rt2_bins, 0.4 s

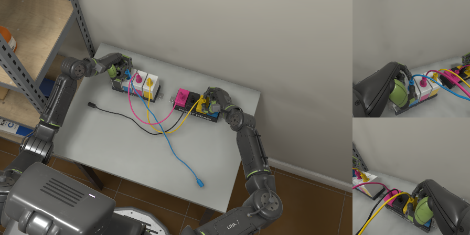R 609 -150 79, -6 64 -77, 99 16 5, 4, tips 18 33 107, 18 58 108, 7 45 63, -10 43 56, -22 42 51. L 610 135 113, 0 -61 -79, -100 6 -5, 4, tips 18 -33 106, 21 -58 108, 7 -45 63, -10 -43 56, -22 -42 51. Base. Camera 15 -237 1378, 36 11 -93, 33 -95 1

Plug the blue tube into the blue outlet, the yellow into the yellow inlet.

0 126 128 118 128 128 128 255 129 132 124 129 124 124 128 128 128 128 128 128 128 128 128 125 128 118 128 128 128 255 129 123 123 129 132 123 128 128 128 128 128 128 128 128 127 128 128 128
